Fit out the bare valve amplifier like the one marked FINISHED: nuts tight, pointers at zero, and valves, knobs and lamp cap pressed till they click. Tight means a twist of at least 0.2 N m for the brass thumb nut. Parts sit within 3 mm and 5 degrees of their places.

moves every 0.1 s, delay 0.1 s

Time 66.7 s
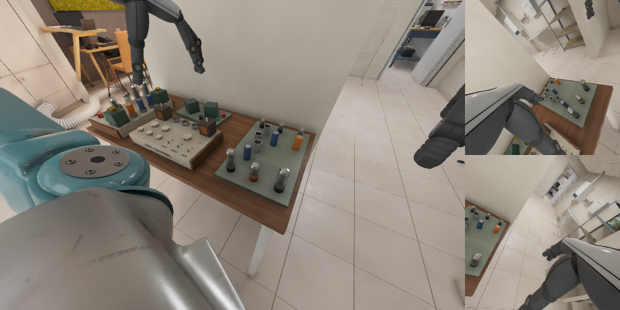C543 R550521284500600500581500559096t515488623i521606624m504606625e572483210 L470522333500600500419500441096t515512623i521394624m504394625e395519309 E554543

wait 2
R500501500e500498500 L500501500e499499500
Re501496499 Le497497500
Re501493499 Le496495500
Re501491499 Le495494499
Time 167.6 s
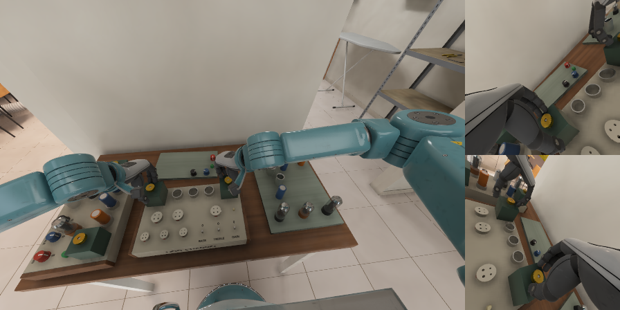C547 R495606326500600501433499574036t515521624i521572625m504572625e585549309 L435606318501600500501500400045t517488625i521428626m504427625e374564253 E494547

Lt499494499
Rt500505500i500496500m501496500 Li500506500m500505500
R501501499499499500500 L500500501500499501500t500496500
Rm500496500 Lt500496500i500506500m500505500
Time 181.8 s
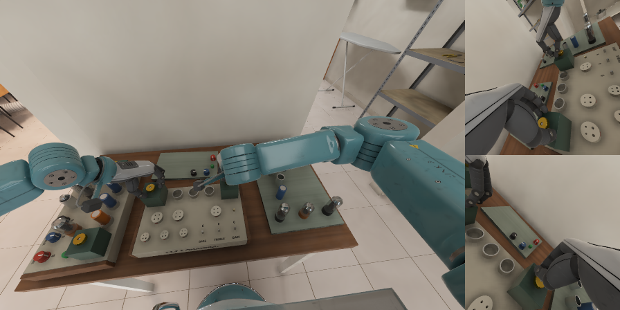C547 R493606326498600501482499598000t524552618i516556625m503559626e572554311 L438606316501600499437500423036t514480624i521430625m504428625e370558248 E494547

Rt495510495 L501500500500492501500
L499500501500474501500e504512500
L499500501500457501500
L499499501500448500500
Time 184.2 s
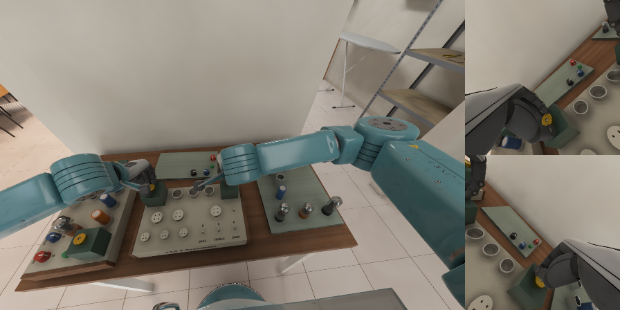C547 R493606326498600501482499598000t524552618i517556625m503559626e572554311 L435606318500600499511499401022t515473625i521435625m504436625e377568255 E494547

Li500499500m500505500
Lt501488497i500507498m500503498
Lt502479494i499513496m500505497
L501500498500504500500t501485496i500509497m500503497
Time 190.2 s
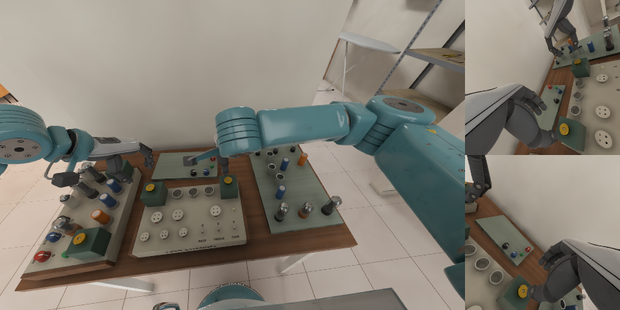C547 R492587328499600501483499599045t515517625i521577625m504577625e570544313 L435587318500600500447500415044t515483624i521423625m504423625e370555250 E494547

hold
R500500500
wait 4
L499501501
hold
hold
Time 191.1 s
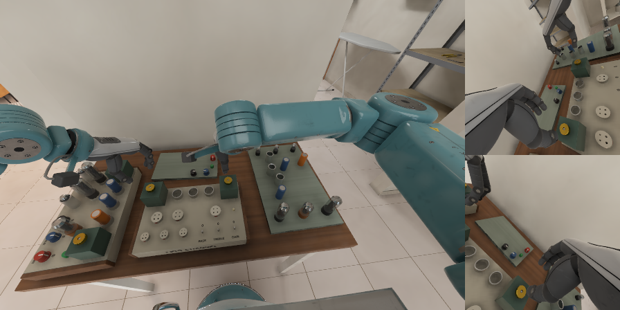C547 R492586328499600501483499599045t515517625i521577625m504577625e570544313 L435587318500600500447500415044t515483624i521423625m504423625e370555250 E494547

hold
B499502504
B496511516
B492522534
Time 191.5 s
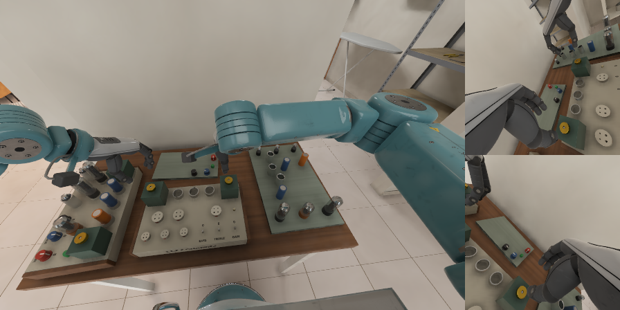C547 R492586327498600501483499599045t515517625i521577625m504577625e569544313 L434587318499600500447499415044t515483624i521423625m504423625e369555250 E494547

B488532550
B485538559
R499499499500500499500 B485539559
B487534552
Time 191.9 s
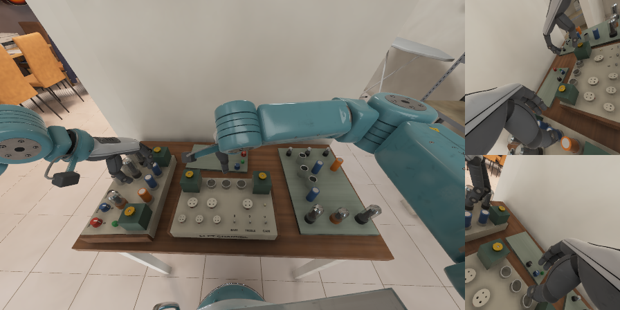C547 R492586327499600501483499599045t515517625i521577625m504577625e575544313 L435587319500600500447500415044t515483624i521423625m504423625e373555254 E494547

B490525540
B495513522
hold
R503501502 L503500502500500501500
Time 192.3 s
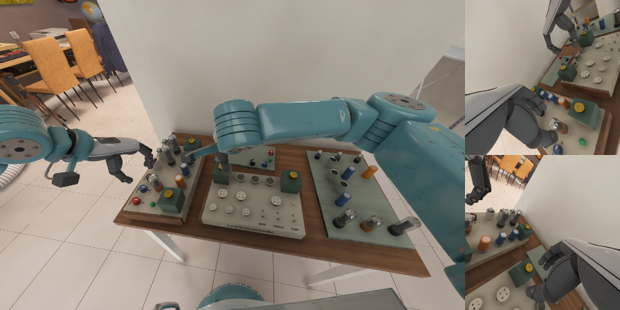C547 R493586328500600501483499599045t515517625i521577625m504577625e570544314 L435587319500600500447500415044t515483624i521423625m504423625e371555251 E494547

hold
hold
hold
hold
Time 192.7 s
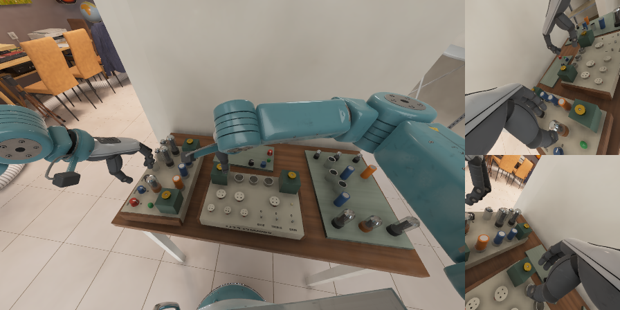C547 R492586328500600501483499599045t515517625i521577625m504577625e570544314 L435587319500600500447500415044t515483624i521423625m504423625e370555250 E494547

hold
R505504504500498500500t500506500i500495500m500495500 L502500501500502500500
R511509510500496500500 L504499503500506500500
R520516518500492500500t500506500i500495500m500495500 L509498506500510500500
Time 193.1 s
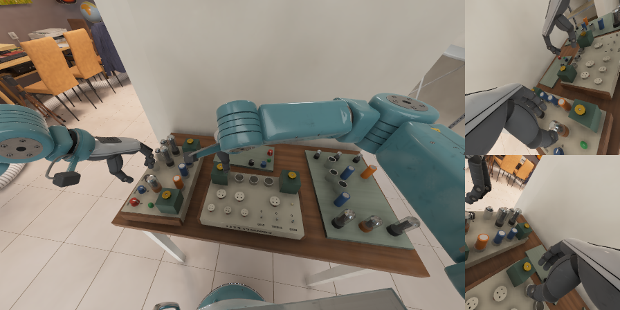C547 R494588330500600501481499598038t515521625i521574625m504573625e573545313 L435587319499600500444500417044t515483624i521423625m504423625e371555251 E494547

R528522524500489500500t500501500i500498500m500499500 L512497508500514500500
R533526529500488500500t500507498i500495499m500498499 L513497508500517500500
R535527530500487500500t500502500i500498500m500498500 L514496509500518500500
R535528531500486500500t500507499i500496500m500498500e536507483 L514497509500517500500
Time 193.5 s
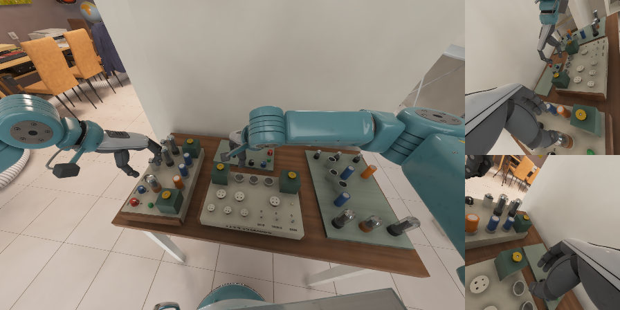C547 R507598341500600500464500593029t515526624i521569625m504571625e589550307 L440585323500600500426500432044t515483624i521423625m504423625e374557258 E494547

R535528531500486500500t501515496i500490498m500494499e531505483 L513497508500515500500
R535528531500487500500t500501500i500499500m500499500e525505485 L509498506500512500500
R535527531500487501500t500494501i500503500 L506498504500508500500
R535528531500486500500i500506501m500502501
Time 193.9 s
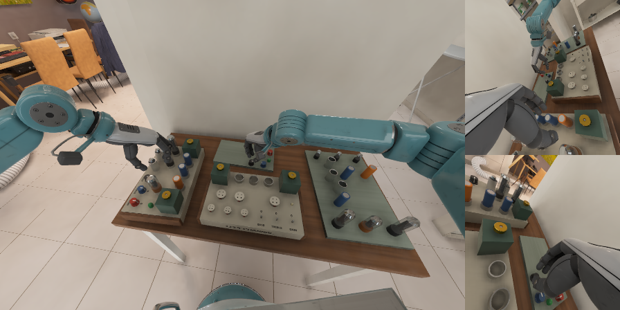C547 R520609352500600500448500586018t516533623i521565624m504568625e598551303 L444585325500600500416500446044t515483624i521423625m504423625e377558263 E494547

R534527531501486500500i500503501
R533527529501487500500 L500500500
R531524527500488500500
R523518521500491500500
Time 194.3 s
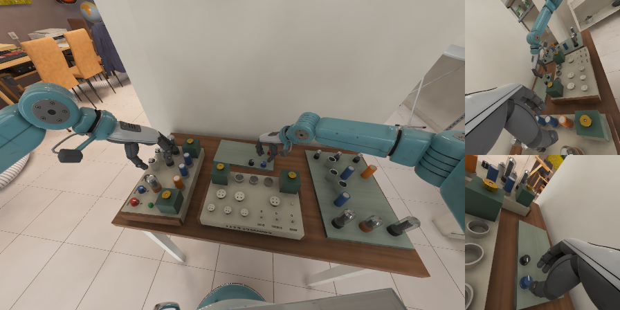C547 R534620365500600500433500574029t515525624i521569626m504569625e602554300 L445584325499600500415500447044t515483624i521423625m504423625e378558265 E494547

R515512514501494500500
R507506506
hold
hold
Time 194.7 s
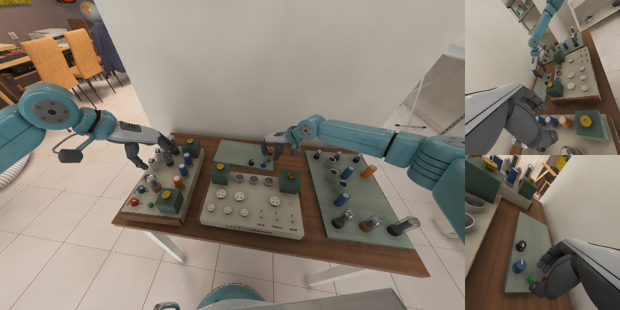C547 R539624370500600500428500569029t515525624i521569626m504569625e600557300 L445584325500600500415500447044t515483624i521423625m504423625e378558265 E494547

hold
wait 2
R501499500
hold
hold
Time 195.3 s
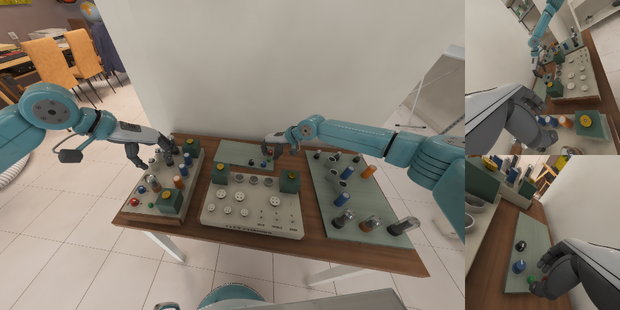C547 R539624370500600500428500569029t515525624i521569626m504569625e600557300 L445584325500600500415500447044t515483624i521423625m504423625e378558265 E494547

R500500500
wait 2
R500503500
R500507500t500503500i500496500m500497500
R499512500t500505500i500494500m500495500
R499515500t500505500i500494500m500495500
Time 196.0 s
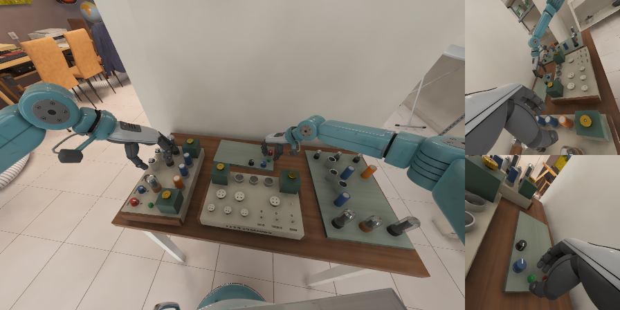C547 R540626370500600500428500569027t515526624i521568626m504568625e600558300 L445584325500600500415500447044t515483624i521423625m504423625e378558265 E494547

R500513500499499500500t500504500i500494500m500495500
R500508501t500504500i500494500m500495500
R499503500500500500500i500494500m500495500
Rt500504500i500494500m500495500
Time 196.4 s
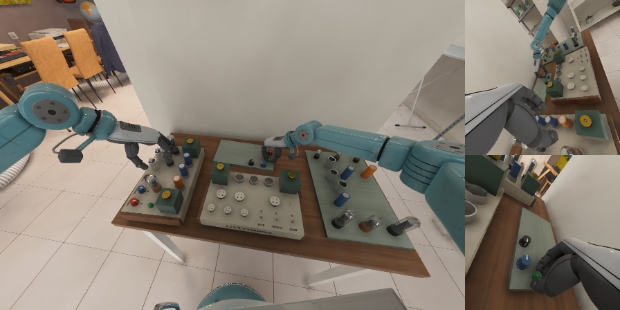C547 R539630370500600499427500568016t515531624i521561626m504562625e598560300 L445584325500600500415500447044t515483624i521423625m504423625e378558265 E494547

Rt500504500i500493500m500495500
Rt500499500i500498499m500495500
R501501500i500499499m500494500
R501501500t500505499i500494498m500499499
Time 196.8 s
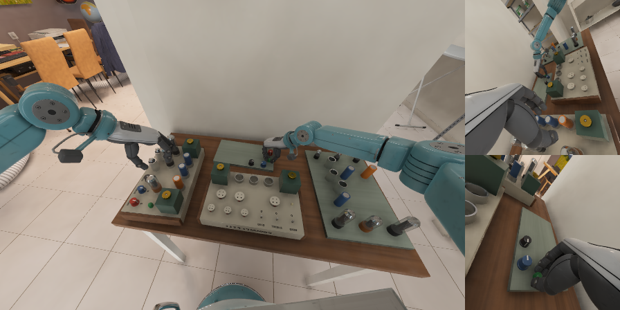C547 R539630370500600500427500569010t515531625i521557626m504556626e599560300 L445584325500600500415500447044t515483624i521423625m504423625e378558265 E494547

Rt501512497i499492498m500500499
R500499500t501514497i499491498m500500499
R500495498m500498499
R501489494500499500500t501511497i499491497e507491498
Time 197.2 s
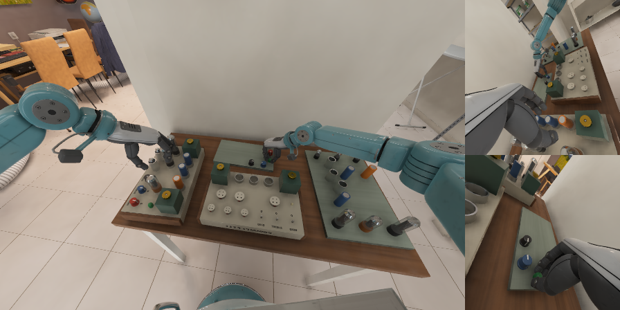C547 R539630370500600500427500569008t515533625i521556626m504556625e599560300 L445584325500600500415500447044t515483624i521423625m504423625e378558265 E494547

R502479486500497500500i499490496m501496498e515485494
R504469478500496500500
R504464471500495500500t501512496
R505461467500494500500t502514495i499490496
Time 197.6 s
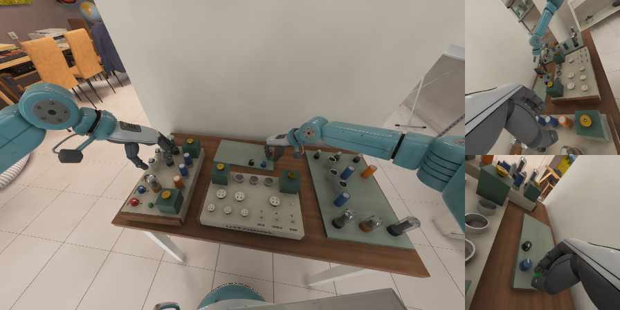C547 R540622364500600500425500566008t515533625i521555626m504556625e605554297 L445584325500600500415500447044t515483624i521423625m504423625e378558264 E494547

R506461464499493500500t502515495m500496498
R506462462499493500500i499489496
R506466460499493500500
R506472458499492500500
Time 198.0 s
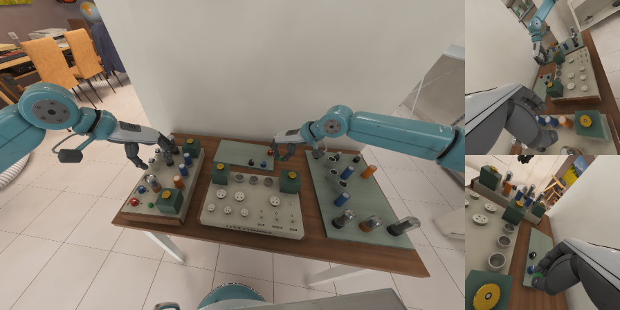C547 R543606350500600501419500559007t515533624i521555626m504556625e615547289 L445584325500600500415500447044t515483624i521423625m504423625e378558265 E494547

R507482454499491500500e521489472
R508492451499491500500
R508504452499491501500
R507515455499492500500
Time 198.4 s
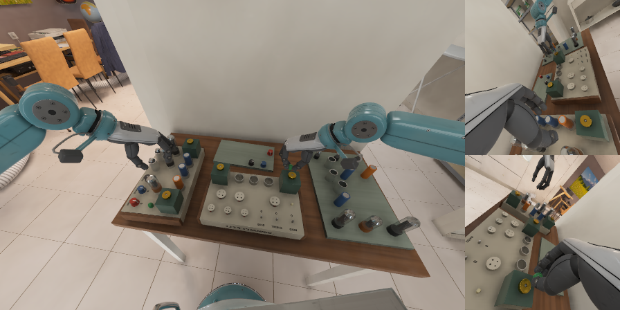C547 R546598329500600501412500548007t515533624i521555626m504556625e626544274 L445584326500600500415500447044t515483624i521423625m504423625e378558265 E494547

R506527464499493500500
R504535473499495500500
R502535483499497500500
R501529490
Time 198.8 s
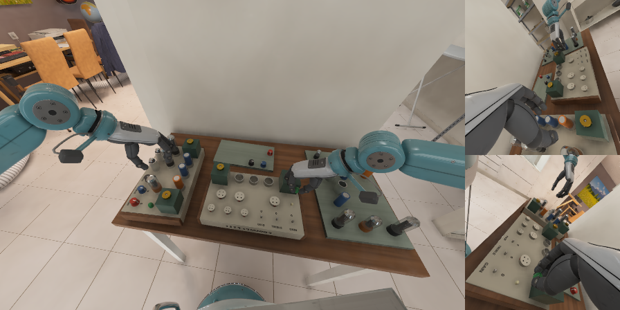C547 R548608316500600500409500541007t515533624i521555626m504556625e629545268 L445584325500600500415500447044t515483624i521423625m504423625e378558265 E494547

R501520496500499500500
R500511499
R500505500
hold
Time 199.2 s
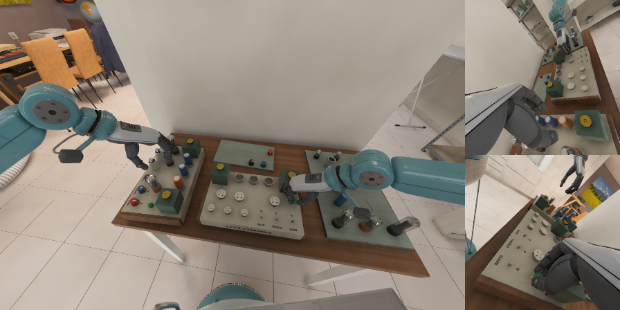C547 R549617313500600500408500539007t515533624i521555626m504556625e629548268 L445584325500600500415500447044t515483624i521423625m504423625e378558265 E494547

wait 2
R500500500
R499502499
R498504498
R498506498499500500500
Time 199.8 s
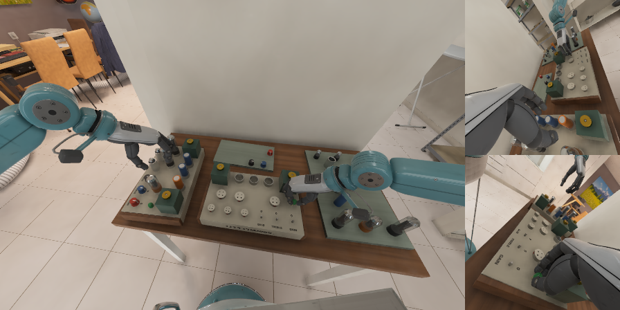C547 R549618313500600500408500539007t515533624i521555626m504556625e629548268 L445584325500600500415500447044t515483624i521423625m504423625e378558265 E494547

R499506499
R500505500
hold
Rt502510497i500492497m500497498
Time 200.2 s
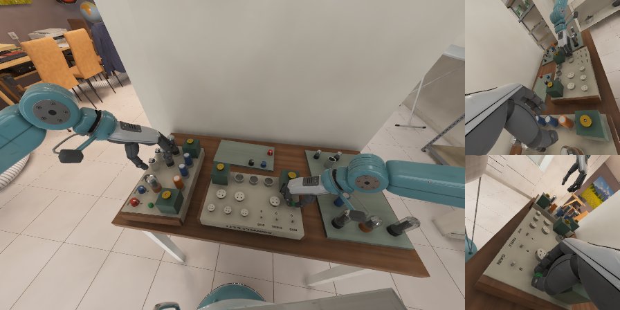C547 R548620312500600499408500539007t515533624i521555626m504556625e628549269 L445584325500600500415500447044t515483624i521423625m504423625e378558265 E494547

hold
hold
R501500500t501505499i499496499m500498500
R501499500t499500500i499500500m500500501
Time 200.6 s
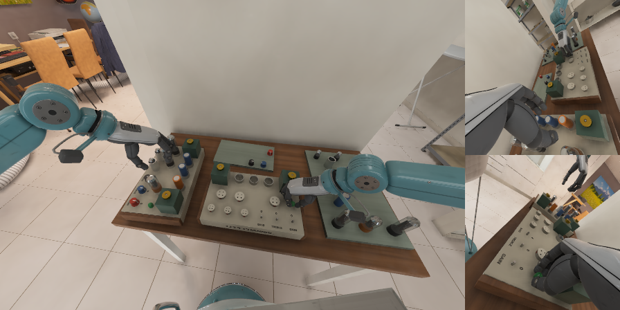C547 R548620312500600499408500539007t515533624i522555626m504556625e628549268 L445584325500600500415500447044t515483624i521423625m504423625e378558264 E494547

R501499500500499500500t500499500i499501500m500501500
Rt500498500i500501500m500501500
Rt501498499i500502499m500502499
Rt500497500m500503500
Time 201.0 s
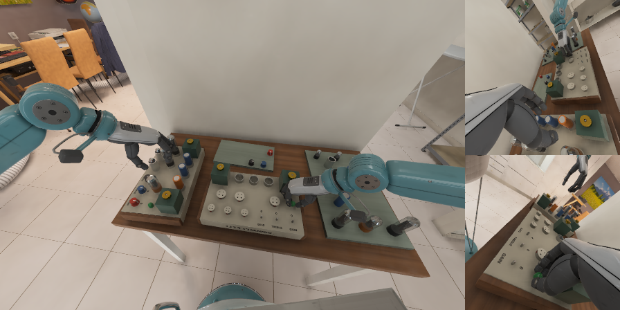C547 R548620312500600499408500538011t514532624i521558627m503559626e628549268 L445584325500600500415500447044t515483624i521423625m504423625e378558265 E494547

Rt500492500i500512499m501509500
Rt500494501i500513499m501509500
Rt501497500i500508499m500506499
Ri500502500m500502500
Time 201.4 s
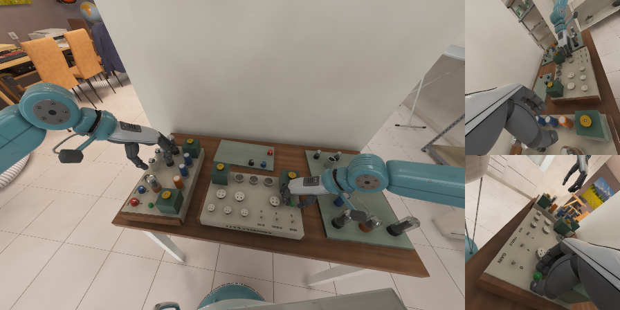C547 R548620312500600499408500538025t514526624i521567625m504566625e628549268 L445584325500600500415500447044t515483624i521423625m504423625e378558265 E494547

R500498500i500498500
R500494500
R500492501t500505500i500496500m500495500
R501492501t500504500i500496500
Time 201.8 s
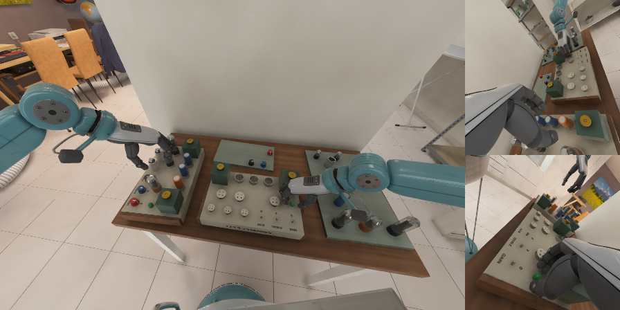C547 R548619312500600499408500538027t515526624i521568625m504568625e628548268 L445584325500600500415500447044t515483624i521423625m504423625e378558265 E494547

R502494501501500500500t500504500i500496500m500495500
R501497500t500504500i500496500m500495500
R500499500i500496500m500495500
Rt500503500i500496500m500495500
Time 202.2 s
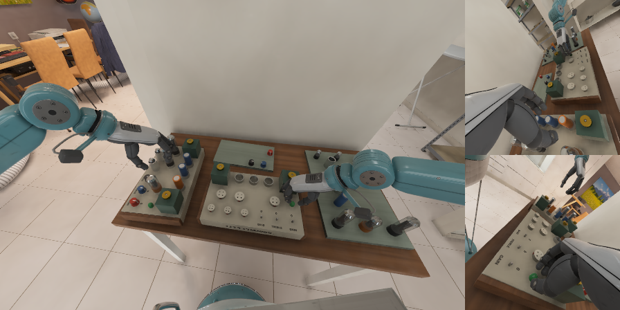C547 R549617313500600500408500538017t515531624i521563625m504562625e629547267 L445584325500600500415500447044t515483624i521423625m504423625e378558265 E494547

Rt500504500i500495500m500495500
R500501500i500496500m500495500
R500503500t499504500i500495500m500495500
R500505499t499504500i500495500m500494500
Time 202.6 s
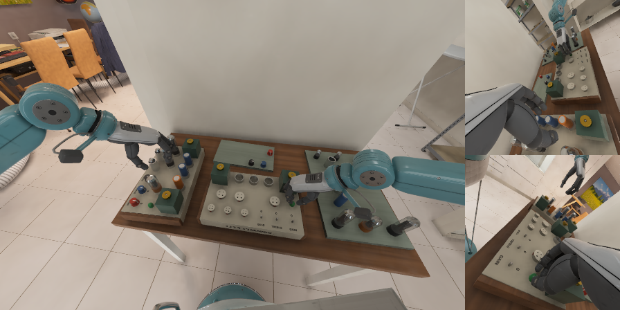C547 R549617313500600500408500538006t516535624i521558625m504555626e629548267 L445584325500600500415500447044t515483624i521423625m504423625e378558265 E494547

R500505499t500504500i500495500
R501505499t500504500i500495500
R501506499499500500500t500504500
R501506498t500501500i500499500
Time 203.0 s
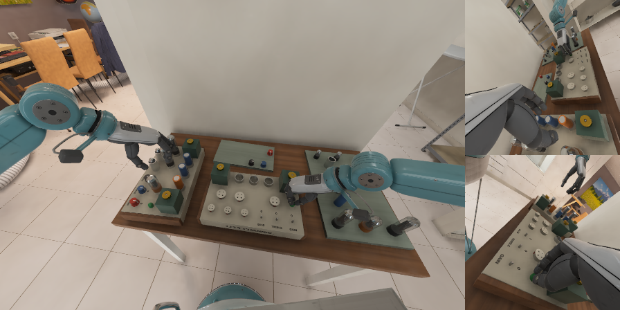C547 R549618313500600500408500538000t515539624i521553626m504551625e629548267 L445584325500600500415500447044t515483624i521423625m504423625e378558265 E494547

Rt501505498i499496498m500498499
Ri499496498
hold
hold
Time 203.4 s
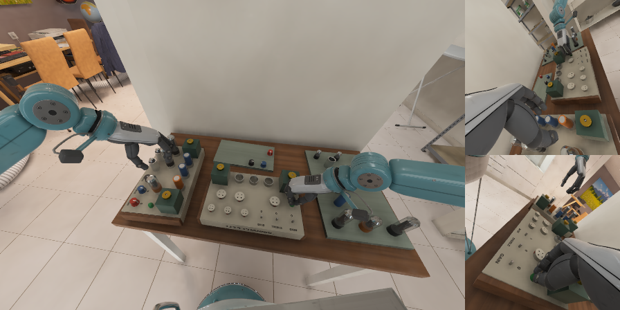C547 R549619313499600500408499538000t515541624i521553626m504550625e629548268 L445584325500600500415500447044t515483624i521423625m504423625e378558264 E494547

R501501499
R501497500
R501492501500500500500t500498500i500501499m500504500
R500486503t500487501i500512500m500512501
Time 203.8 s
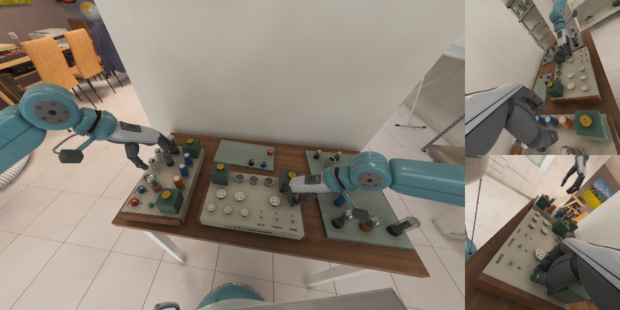C547 R549618313500600499408500538000t515542623i521553626m504549625e629548268 L445584325500600500415500447044t515483624i521423625m504423625e378558264 E494547

R497475507500502500500t500480501i500516500m500523501
R493466512500504500500i500518500
R489463519500507500500t500489500i500512500m500513500e495489514
R485467526500510500500e490492522
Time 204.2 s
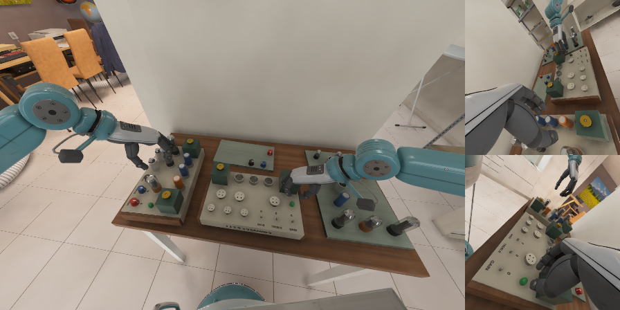C547 R548609316499600500409500541027t515525625i521567625m504568626e629546268 L445584325500600500415500447044t515483624i521423625m504423625e378558265 E494547

R481479534500514500500e484497530
R477493539499516500500e479502536
R476507542500516500500e474506538
R477516542501516500500
